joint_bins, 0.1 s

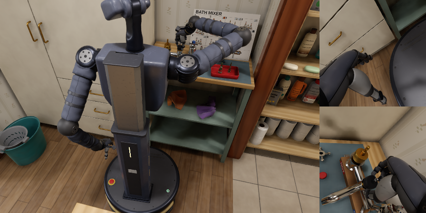R joints 110 50 -109 104 92 -48 17, 564 -162 973, 0 0 -100, 78 63 0, 25, tips 15 19 124, 15 74 125, 7 43 73, -10 40 65, -21 39 59. L joints -46 13 -13 74 51 14 -36, 68 242 409, 0 0 -100, -100 0 0, 96, tips 15 12 123, 21 -106 124, 4 -106 125, -13 -107 122, -28 -104 102. Torso joints 626. Base. Camera -770 -228 1673, 72 10 -68, 16 -99 1

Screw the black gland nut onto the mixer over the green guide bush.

110 127 151 115 148 112 80 66 128 128 128 128 128 128 128 128 128 128 128 128 128 128 128 128 128 128 128 128 128 128 255 128 128 128 128 128 128 128 128 128 128 128 128 128 128 128 128 128 128 128
